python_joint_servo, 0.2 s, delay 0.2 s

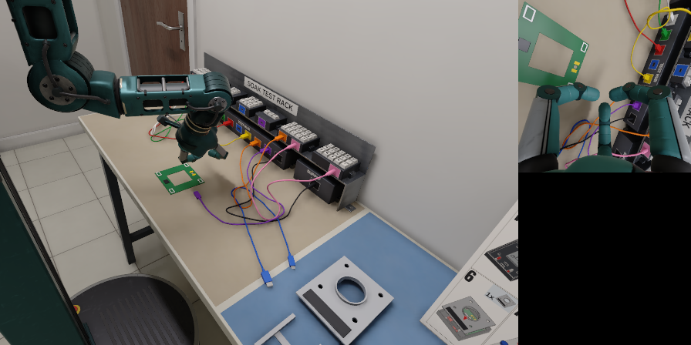R joints 25 -8 100 17 -113 -27, 348 -2 80, 46 40 -80, 89 -14 44, 17, tips 0 -17 137, 14 8 137, -14 8 137. Torso joints 832. Base. Camera -30 -603 554, 56 57 -60, 76 -64 9
arm.servo_j([0.431, -0.145, 1.739, 0.293, -1.969, -0.475])
arm.gripper.move(0.017)
arm.move_thumb(0.000, -0.017, 0.137)
arm.move_index(0.014, 0.008, 0.137)
arm.move_middle(-0.014, 0.008, 0.137)
torso.move(0.832)
base.move(0.000, 0.000, 0.000)

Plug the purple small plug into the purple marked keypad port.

arm.servo_j([0.654, -0.043, 1.566, -0.066, -1.970, -1.095])
arm.gripper.move(0.018)
arm.move_thumb(0.000, -0.017, 0.136)
arm.move_index(0.014, 0.008, 0.136)
arm.move_middle(-0.014, 0.009, 0.137)
